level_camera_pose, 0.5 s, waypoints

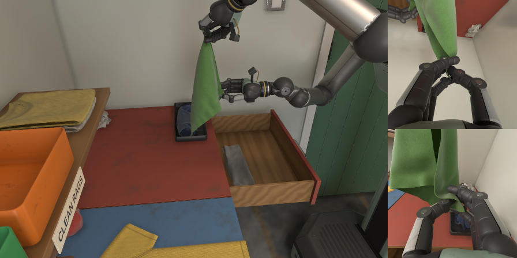R 87 470 972, -100 7 -2, -4 -27 96, 0, tips 0 -2 142, 23 -1 143, 0 14 148, -23 1 143. L 35 233 909, -47 67 57, -87 -26 -41, 0, tips 0 -1 141, 23 4 142, 0 -14 149, -23 4 143. Base. Camera 1511, -1 54 84, 100 3 0
R522618493400507498496473596000t500500500i500500500m500500500r500500500 L509558477453567557413474459000t500500500i500500500m500500500r500500500 B500500500

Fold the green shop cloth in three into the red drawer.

Rt500510494i500500501m500484494r500501500 Lt500491495m500518492r500499500
